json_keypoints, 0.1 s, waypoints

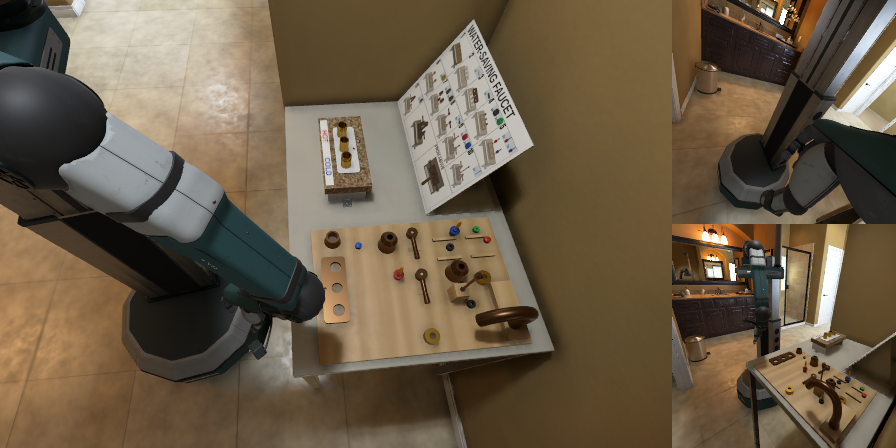R 294 339 68, 18 -22 -96, -78 -63 0, 33, tips 15 14 124, 15 79 125, 6 44 74. Base. Camera 486 471 772, -45 14 -88, 25 97 2
{"arm": {"points": [272.7, 365.3, 183.5, 314.5, 355.8, 68.4, 273.5, 322.8, 68.2], "thumb": [15.0, 13.8, 124.3], "index": [15.4, 79.0, 125.3], "middle": [6.3, 43.9, 74.4]}, "base": [0.0, 0.0, 0.000]}

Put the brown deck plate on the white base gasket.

{"arm": {"points": [273.2, 365.7, 183.3, 315.7, 356.1, 68.5, 274.8, 323.2, 68.0], "thumb": [15.1, 14.3, 124.4], "index": [15.4, 78.8, 125.3], "middle": [6.3, 43.9, 75.4]}, "base": [25.0, 0.8, 0.065]}
